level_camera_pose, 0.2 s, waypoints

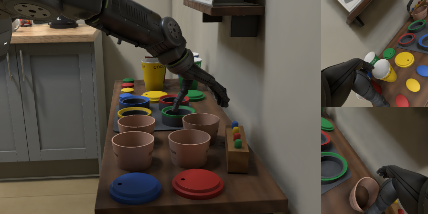R 88 284 899, 0 100 0, 94 0 35, 81, tips 13 -21 98, 18 99 98, 3 100 99, -11 101 96, -24 97 79. L -102 198 1404, 0 100 0, -98 0 18, 81, tips 13 10 103, 18 -89 104, 3 -90 105, -11 -90 102, -24 -88 86. Base. Camera 370, 0 30 95, 100 1 0
R522571475500600500594500535081t500500500i500500500m500500500r500500500l500500500 L475550601500600500402500518081t500500500i500500500m500500500r500500500l500500500 B500500500

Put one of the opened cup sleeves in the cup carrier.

R523571475501600500594499534081m500501500r500500499l500501499
